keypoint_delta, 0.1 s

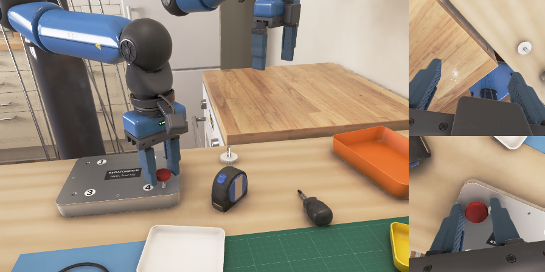R -88 307 446, 0 100 0, -77 0 -64, 37. L 148 166 668, 0 100 0, -74 0 -67, 94. Base. Camera 371, -2 47 88, 100 4 0

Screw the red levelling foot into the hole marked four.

R500500501494501500508501499
